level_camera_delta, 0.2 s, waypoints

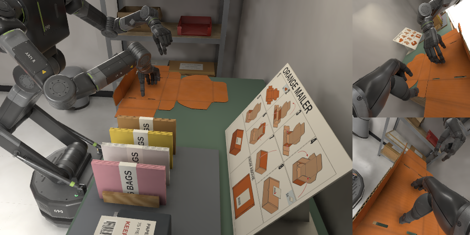R -129 534 1019, 1 100 2, 20 -2 98, 94, tips 15 -9 124, 21 101 125, 5 101 125, -12 102 122, -28 101 104. L -61 440 1212, 24 92 -31, -38 38 84, 23, tips 15 -20 124, 15 -72 125, 7 -44 74, -10 -40 66, -22 -39 59. Base. Camera 1370, 0 56 83, 100 -1 0

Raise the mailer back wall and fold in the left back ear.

R499505498498500501499t500501501i500501500m499499501r500501500l500501500 L542528519499515489502t499501500i500498500m500500501r500500500l500500500 B500500500
